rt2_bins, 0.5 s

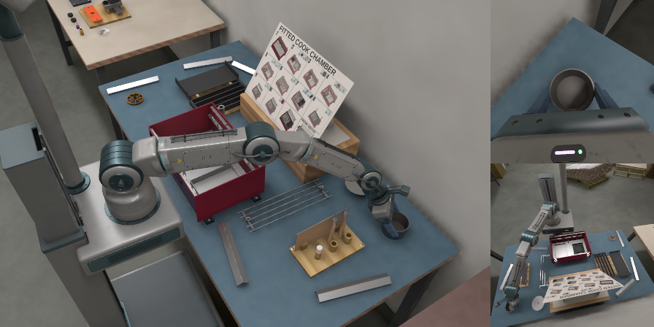R 798 -350 40, 40 -39 -83, -69 -72 1, 78. Base. Camera -10 -899 1252, 30 61 -74, 89 -45 0

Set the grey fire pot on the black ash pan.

0 120 140 153 129 128 139 98 128 128 128
